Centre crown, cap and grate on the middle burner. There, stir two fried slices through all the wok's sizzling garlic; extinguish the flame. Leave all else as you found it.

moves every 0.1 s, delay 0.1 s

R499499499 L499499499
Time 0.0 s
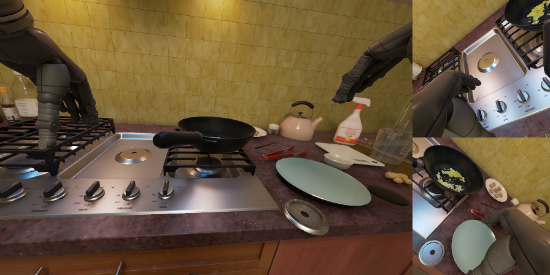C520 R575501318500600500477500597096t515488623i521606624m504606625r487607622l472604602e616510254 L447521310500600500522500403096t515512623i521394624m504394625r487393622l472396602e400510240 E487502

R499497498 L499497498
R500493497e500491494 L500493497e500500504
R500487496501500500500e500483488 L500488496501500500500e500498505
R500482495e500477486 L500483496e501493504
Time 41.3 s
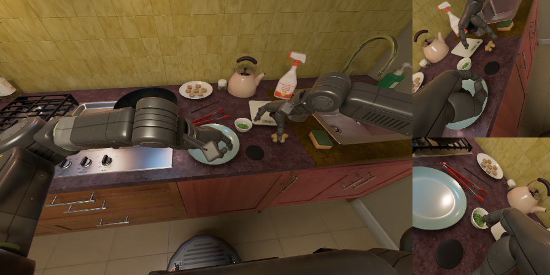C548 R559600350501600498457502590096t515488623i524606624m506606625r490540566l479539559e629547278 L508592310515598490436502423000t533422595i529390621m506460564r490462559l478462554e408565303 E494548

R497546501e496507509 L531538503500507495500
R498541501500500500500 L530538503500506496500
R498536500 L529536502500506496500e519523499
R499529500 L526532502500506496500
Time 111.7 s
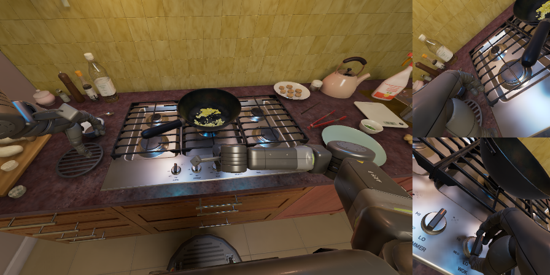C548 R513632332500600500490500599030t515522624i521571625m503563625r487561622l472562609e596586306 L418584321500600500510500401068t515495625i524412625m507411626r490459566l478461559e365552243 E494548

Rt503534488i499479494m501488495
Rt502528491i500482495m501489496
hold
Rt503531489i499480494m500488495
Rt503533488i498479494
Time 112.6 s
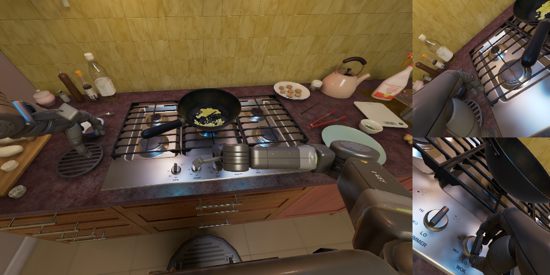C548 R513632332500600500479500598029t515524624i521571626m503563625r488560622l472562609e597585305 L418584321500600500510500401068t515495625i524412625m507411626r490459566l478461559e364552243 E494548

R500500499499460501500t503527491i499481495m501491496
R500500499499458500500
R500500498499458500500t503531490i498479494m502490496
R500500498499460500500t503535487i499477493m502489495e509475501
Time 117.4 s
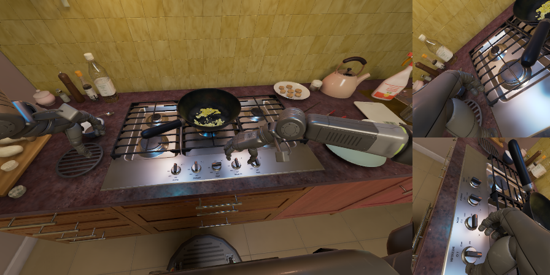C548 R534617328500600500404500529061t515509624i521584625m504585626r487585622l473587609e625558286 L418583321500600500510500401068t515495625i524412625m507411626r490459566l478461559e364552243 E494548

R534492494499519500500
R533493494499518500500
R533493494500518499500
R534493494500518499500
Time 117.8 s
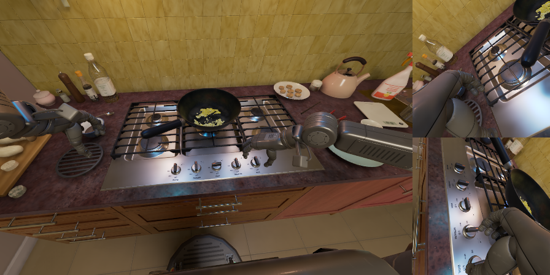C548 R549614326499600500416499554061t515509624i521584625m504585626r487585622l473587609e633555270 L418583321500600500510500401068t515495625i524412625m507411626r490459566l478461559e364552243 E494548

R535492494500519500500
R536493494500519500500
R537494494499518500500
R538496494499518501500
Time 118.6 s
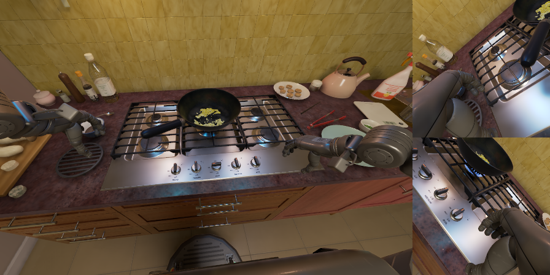C548 R581610321498600500457499590061t515509624i521584625m504585626r487585622l473587609e638551236 L418583321500600500510500401068t515495625i524412625m507411626r490459566l478461559e364552244 E494548

R541497495500518501500e495498469
R540497495500518501500e494497474
R539496495500518501500e494499475
R540496495500519501500e494499477
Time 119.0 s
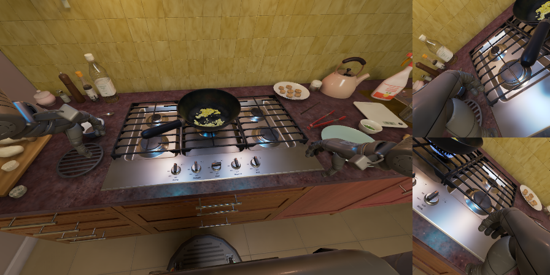C548 R596609319496600501480498598061t515509624i521584625m504585626r487585622l473587609e636551223 L418584321500600500510500401068t515495625i524412625m507411626r490459566l478461559e364552244 E494548

R540496495500519501500e494500481
R540496495500518501500e494500485
R540497495499518501500e495500487
R540496495500519501500e496500489 Le499500501
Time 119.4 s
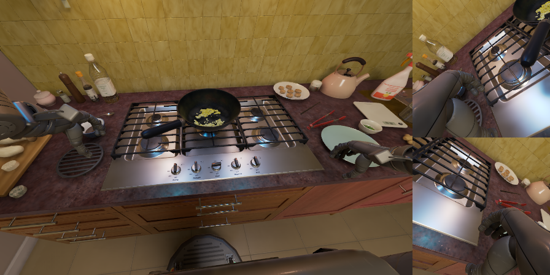C548 R615607316494600503511497599061t515509624i521584625m504585626r487585622l473587609e633550214 L418583321500600500510500401068t515495625i524412625m507411626r490459566l478461559e364552244 E494548

R539496495500519501500e497499491
R540496495500519501500e497500492
R539498495500518501500
R539497495500518501500
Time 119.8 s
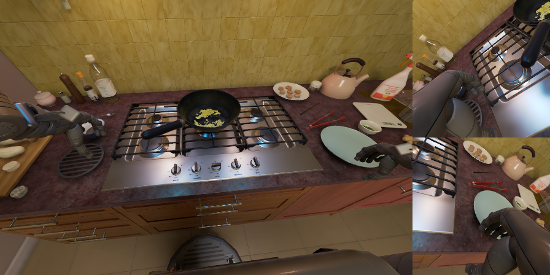C548 R630607314493600505535498594060t515509624i521584625m504585626r487585622l473587609e631551210 L418584322500600501510501401068t515495625i524412625m507411626r490459566l478461559e364553244 E494548

R539495495500518501500
R537496496500517501500
R533497497500516501500e501501502
R526498497500513501500e501503502 Le499498500
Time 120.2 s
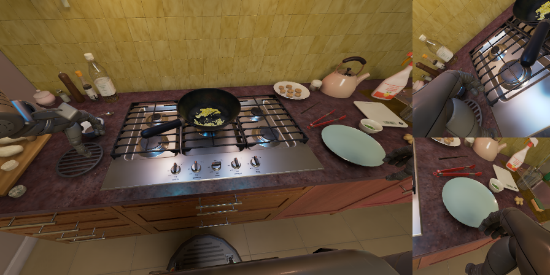C548 R650604311492599507561499579060t515509624i521584625m504585626r487585622l473587609e631549210 L418583321500600500510500401068t515495625i524412625m507411626r490459566l478461559e364552244 E494548

R519498498499509500500e502503504
R510498500499505500500
R502499501
R499500500500500499500
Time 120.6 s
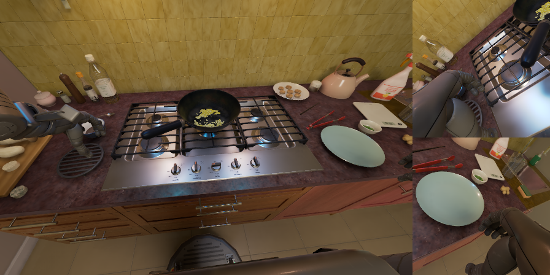C548 R658605310492599508572500569060t515509624i521584625m504585626r487585622l473587609e632552211 L418584322500600501510501401068t515495625i524412625m507411626r490459566l478461559e364552244 E494548

hold
hold
hold
hold
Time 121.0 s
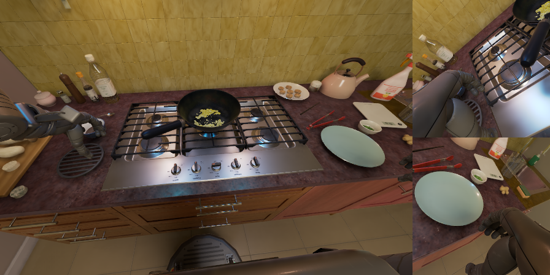C548 R658605309493599508572500569060t515509624i521584625m504585626r487585622l473587609e632552211 L418584321500600500510500401068t515495625i524412625m507411626r490459566l478461559e364552244 E494548

R499499502
R498499503
hold
hold
hold
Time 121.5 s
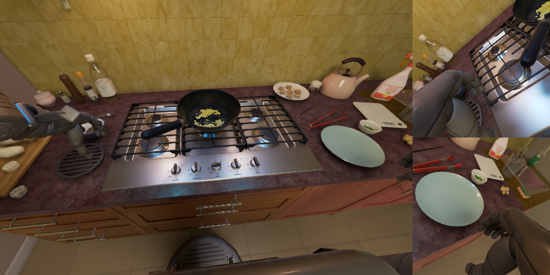C548 R658605310493599508572500569060t515509624i521584625m504585626r487585622l473587609e632552211 L418584321500600500510500401068t515495625i524412625m507411626r490459566l478461559e364552244 E494548

Ri500501500m500499500
Rt500496501i499506501m500491498r500495499l500499500
Rt500488501i497513501m501473483r500477491l502484500
Rt499482499i495517498m502462461r502458468l506460487
Rt500484498i496514497m502472456r503463452l506455465
Rm502488468r502481460l503472453
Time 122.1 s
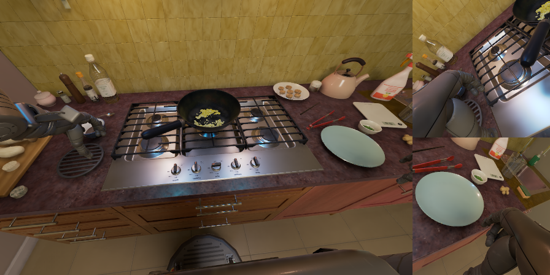C548 R658605310493599508572500569065t515494625i517600625m505549597r488549600l477556603e632552211 L418584321500600500510500401068t515495625i524412625m507411626r490459566l478461559e364552244 E494548

hold
Rl500501485
Rr500501495l501501496
hold
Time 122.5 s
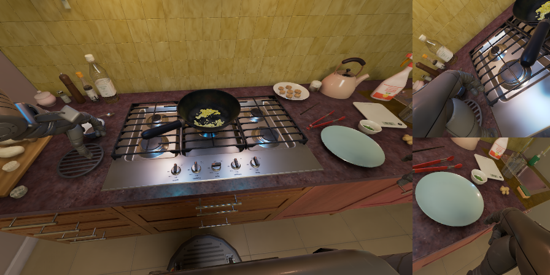C548 R658605310493599508572500569071t515488623i516606624m507544575r490539570l478539561e632552211 L418584321500600500510500401068t515495625i524412625m507411626r490459566l478461559e364552244 E494548

Rl500500499
Rl500500499
B499498502
B497493509
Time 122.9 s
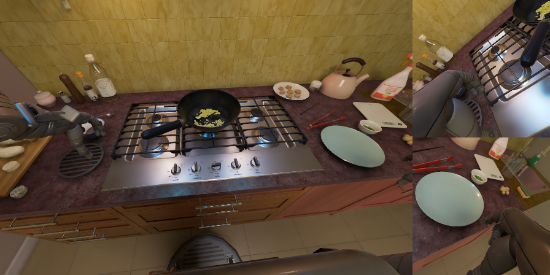C548 R658605310493599508572500569072t515488623i516606624m507544575r490540566l479539560e632552211 L418584321500600500510500401068t515495625i524412625m507411626r490459566l478461559e364552244 E494548

B493485520
B490476530
B487469539
B484462548
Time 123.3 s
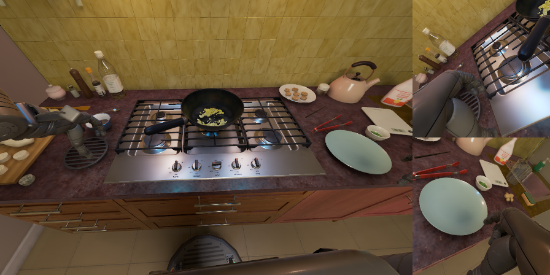C548 R659604310493599508572499569072t515488623i516606624m507544575r490540566l479539560e631552209 L419585321500600500510500401068t515495625i524412625m507411626r490459566l478461559e364552246 E494548

B482456556
B480449563
B478445569
B477442574
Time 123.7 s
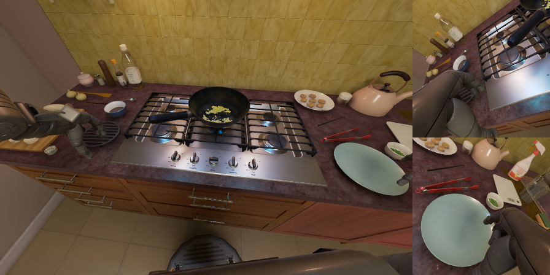C548 R659604310493599508572500569072t515488623i516606624m507544575r490540566l479539560e629552209 L419585321500600500510500401068t515495625i524412625m507411626r490459566l478461559e362552249 E494548

B477440576
B477438578
B477438578
B477439576
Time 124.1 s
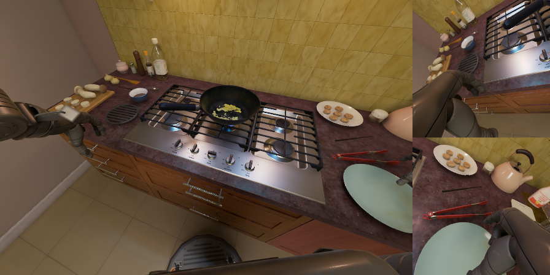C548 R658604310493599508572500569072t515488623i516606624m507544575r490540566l479539560e628552209 L418584322500600500510500401068t515495625i524412625m507411626r490459566l478461559e361552250 E494548

B477440574
B478443572
B479448567
B481453560
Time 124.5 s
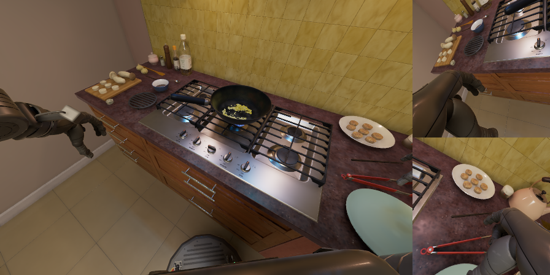C548 R658605310493599508572500569072t515488623i516606624m507544575r490540566l479539560e628552210 L418584322500600500510500401068t515495625i524412625m507411626r490459566l478461559e361552249 E494548

B483458552
B486465544
B488473535
B491480526
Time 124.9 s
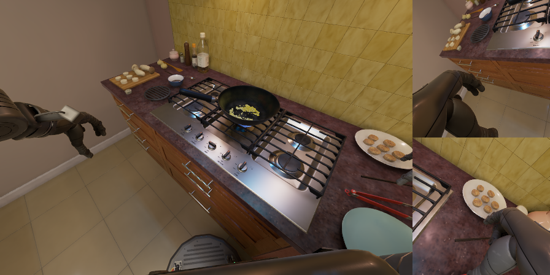C548 R657605310493599508572500569072t515488623i516606624m507544575r490540566l479539560e629552211 L417584322500600500510500401068t515495625i524412625m507411626r490459566l478461559e361552247 E494548

B495488515
hold
hold
hold
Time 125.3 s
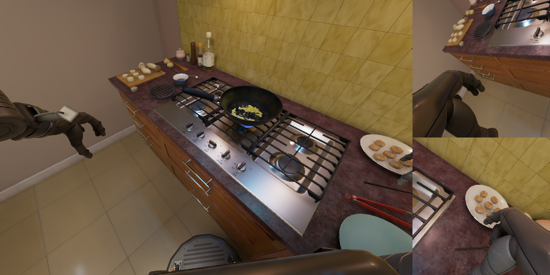C548 R657605310493599508572500569072t515488623i516606624m507544575r490540566l479539560e631552212 L417584322500600500510500401068t515495625i524412625m507411626r490459566l478461559e363552243 E494548

hold
hold
hold
hold
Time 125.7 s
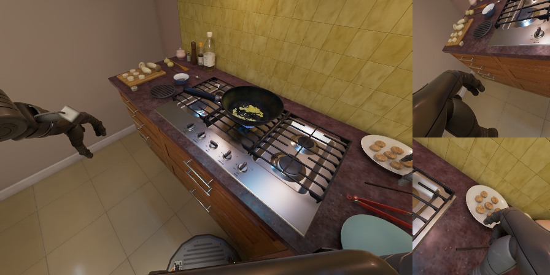C548 R658605310493599508572500569072t515488623i516606624m507544575r490540566l479539560e632552211 L418584321500600500510500401068t515495625i524412625m507411626r490459566l478461559e364552244 E494548

hold
hold
E498500
E484497
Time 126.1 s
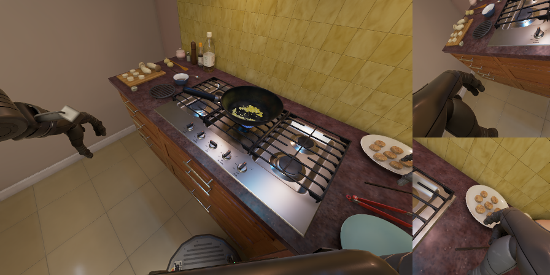C548 R658605310493599508572500569072t515488623i516606624m507544575r490540566l479539560e632552211 L418584321500600500510500401068t515495625i524412625m507411626r490459566l478461559e364552244 E494548

E456493
E423488
E396485
E385483
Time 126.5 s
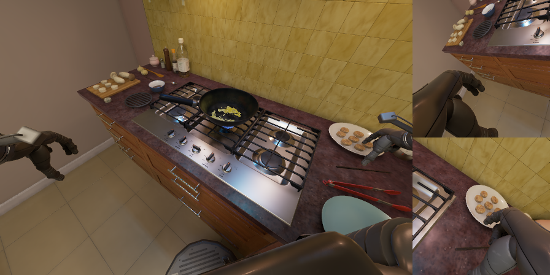C546 R638605341491599506556500583072t515488623i516606624m507544575r490540566l479539560e633552239 L401585302500600500531500405068t515495625i524412625m507411626r490459566l478461559e364553214 E482546

E392484
E416487
hold
hold
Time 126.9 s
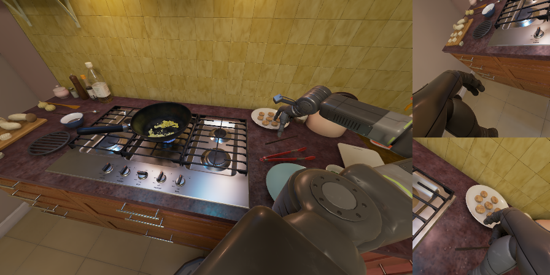C542 R578607388490599502515500599072t515488623i516606624m507544575r490540566l479539560e617554293 L381586251500600500568500427068t515495625i524412625m507411626r490459566l478461559e385554157 E457542

hold
hold
hold
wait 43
R500501504500502500500t500501500i500496501
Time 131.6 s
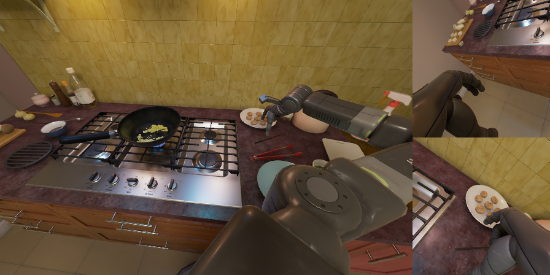C542 R571607391489599501511500599072t515488623i516606624m507544575r490540566l479539560e614554299 L380586246500600500572500430068t515495625i524412625m507411626r490459566l478461559e388554151 E454542

R502503508501505501500t500506501i500487502
R504505512501508501500t499511501i499482501
R505506516501510501500t499515501i499486501
R506507518501512502500t500513500i500488500
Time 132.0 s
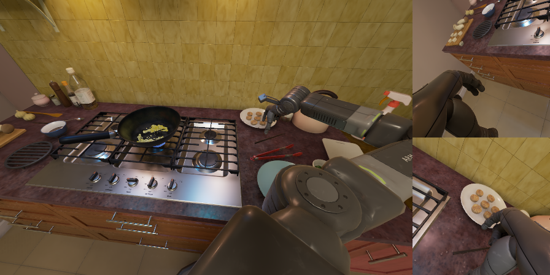C542 R573608395488599503519499598055t515497624i515590625m507544575r490540566l479539560e613554301 L380586246500600500572500430068t515495625i524412625m507411626r490459566l478461559e388554151 E454542

R508508519502513502500t500512500i500495500
R508507520502514502500t500512500i500496500
R507507520502514502500t500505500i500496500
R507508520502513502500t500503500i500496500
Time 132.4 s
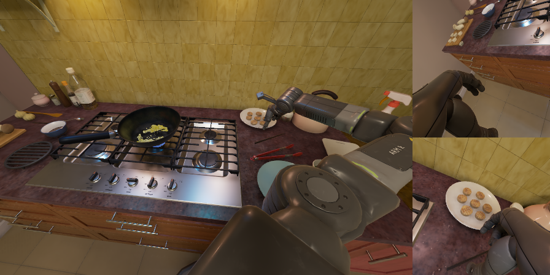C542 R576612402486599507536498593038t515510624i515583625m507544575r490540566l479539560e611555307 L380586246500600500572500430068t515495625i524412625m507411626r490459566l478461559e388554151 E454542

R507508520502513502500t500499500i500499500
R507508520502514502500t501509499i501491499m500500498r500500499l500500499
R507507520502514502500t500501500i500499500m499500500r501500500l501500500
R507508520502514501500t500505500i500495500r501500500
